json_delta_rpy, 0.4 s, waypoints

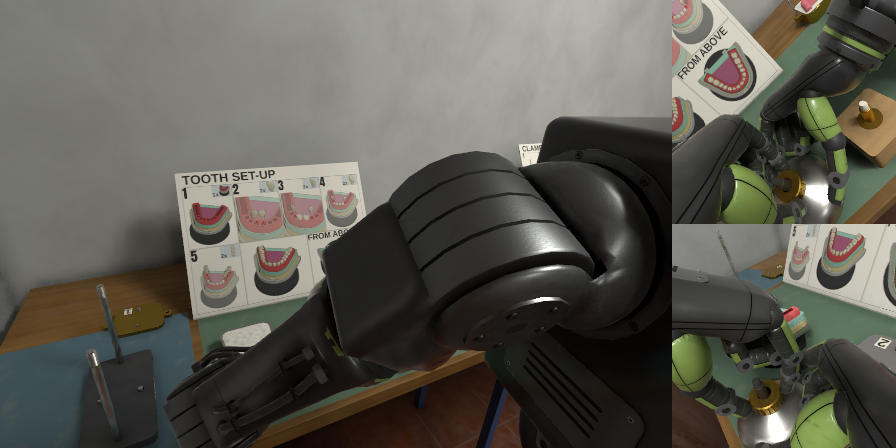R 335 112 26, -59 53 -62, 67 75 0, 45, tips 17 5 124, 17 88 126, 6 44 67, -10 41 59, -21 40 54. L 328 117 52, 0 -1 -100, -100 0 0, 18, tips 15 -24 124, 15 -68 126, 7 -45 63, -10 -42 56, -22 -42 51. Base. Camera -128 350 482, 89 -22 -41, -23 -97 4

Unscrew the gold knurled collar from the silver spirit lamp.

{"right": {"position": {"x": -0.7, "y": -0.8, "z": -3.5}, "rotation": {"roll": -0.2, "pitch": -0.2, "yaw": -0.1}, "grip": 0.33, "thumb": {"thumb_x": -4.9, "thumb_y": 7.8, "thumb_z": -0.1}, "index": {"index_x": -0.5, "index_y": -7.1, "index_z": 0.1}, "middle": {"middle_x": 0.0, "middle_y": 0.0, "middle_z": 0.7}, "ring": {"ring_x": -0.1, "ring_y": 0.1, "ring_z": -0.1}, "little": {"little_x": 0.2, "little_y": 0.1, "little_z": 0.4}}, "left": {"position": {"x": -1.2, "y": 0.2, "z": 0.0}, "rotation": {"roll": 0.1, "pitch": 0.2, "yaw": -38.8}, "grip": 0.27, "thumb": {"thumb_x": 0.1, "thumb_y": 6.0, "thumb_z": 0.0}, "index": {"index_x": 0.0, "index_y": -7.5, "index_z": 0.0}, "middle": {"middle_x": 0.0, "middle_y": 2.2, "middle_z": 7.6}, "ring": {"ring_x": 0.0, "ring_y": 1.3, "ring_z": 5.9}, "little": {"little_x": 0.5, "little_y": 1.6, "little_z": 4.8}}, "base": {"forward": 0.2, "left": 0.3, "turn_left": -0.1}}
